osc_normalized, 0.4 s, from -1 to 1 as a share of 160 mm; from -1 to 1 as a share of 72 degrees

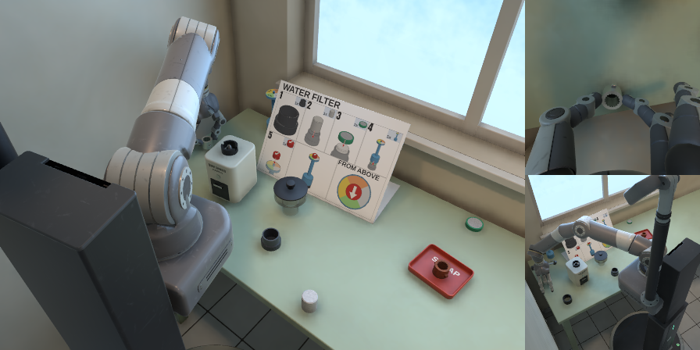R 673 347 46, 0 0 -100, -87 49 0, 32, tips 0 -29 175, 30 108 170, 0 26 178, -30 106 170. Base. Camera -315 -423 993, 64 36 -68, 46 -89 -4

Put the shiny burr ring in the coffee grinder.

[-0.004, 0.001, 0.159, 0.000, 0.000, 0.000, 0.77, 0.000, 0.000, 0.000, 0.000, -0.006, 0.007, 0.000, 0.000, 0.000, 0.000, -0.031, 0.018, 0.000, 0.000, 0.000]
